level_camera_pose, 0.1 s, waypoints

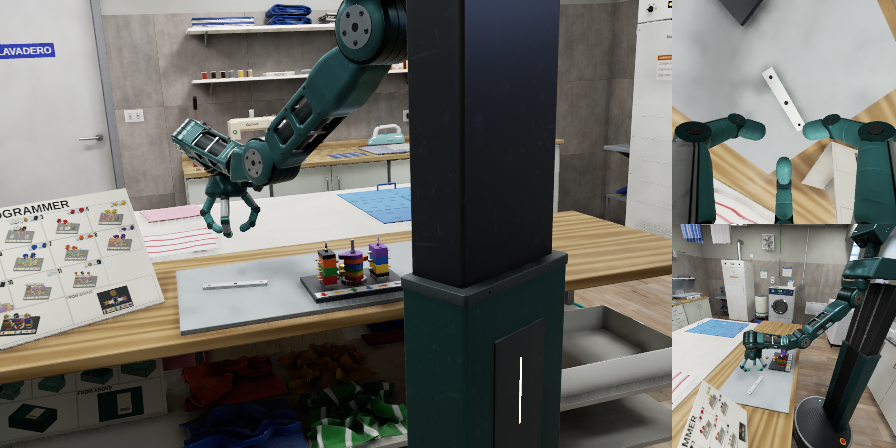R -262 335 1345, 0 100 0, -84 0 -55, 46, tips 0 -31 136, 27 16 136, -27 16 136. Base. Camera 473, -1 23 97, 100 5 0
R434584586500600500416500445046t500500500i500500500m500500500 B500500500

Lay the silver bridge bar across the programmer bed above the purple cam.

R434588586500600500416500445047m499500500
